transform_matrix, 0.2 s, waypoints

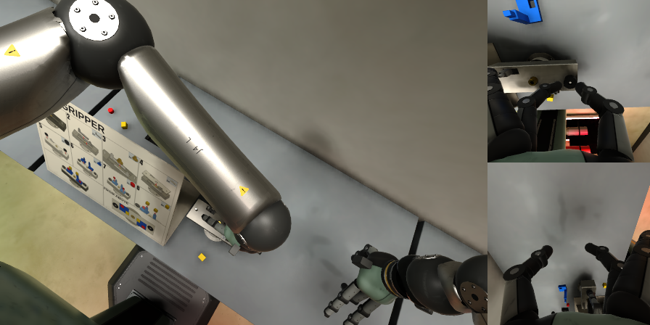R 404 -415 1006, -1 0 -100, -100 1 1, 52, tips 0 -35 145, 23 103 129, 0 34 147, -23 103 129. L 346 -156 954, 0 0 -100, -12 -99 0, 20, tips 0 20 145, 23 -102 129, 0 -18 147, -23 -102 130. Base. Camera 274 -121 1582, 37 10 -93, 51 -85 11
right matrix: -0.007 -1.000 -0.005 0.404 -1.000 0.007 -0.004 -0.415 0.004 0.005 -1.000 1.006; gripper: 0.052; thumb: 0.000 -0.035 0.145; index: 0.023 0.103 0.129; middle: 0.000 0.034 0.147; ring: -0.023 0.103 0.129
left matrix: 0.993 -0.120 0.003 0.346 -0.120 -0.993 -0.005 -0.156 0.004 0.004 -1.000 0.954; gripper: 0.020; thumb: 0.000 0.020 0.145; index: 0.023 -0.102 0.129; middle: 0.000 -0.018 0.147; ring: -0.023 -0.102 0.130
base: 0.000 0.000 0.000

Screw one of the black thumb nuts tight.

right matrix: -0.007 -1.000 -0.005 0.405 -1.000 0.007 -0.004 -0.415 0.004 0.005 -1.000 1.006; thumb: 0.000 -0.036 0.145
left matrix: 0.929 0.369 0.003 0.344 0.369 -0.929 -0.001 -0.156 0.002 0.002 -1.000 0.953; index: 0.023 -0.103 0.129; ring: -0.023 -0.103 0.129
